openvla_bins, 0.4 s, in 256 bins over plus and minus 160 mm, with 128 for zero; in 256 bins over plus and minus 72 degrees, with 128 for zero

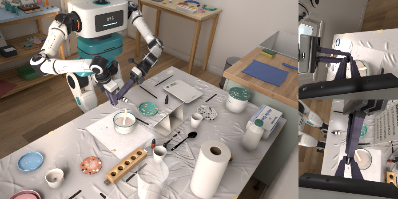R -180 9 1237, 14 60 79, 71 50 -50, 19. L -157 -14 1247, -63 76 -15, 5 23 97, 14. Base. Camera 903, 8 -80 -60

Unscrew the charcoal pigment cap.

128 128 128 128 128 128 18 128 128 128 181 65 140 1 128 128 128
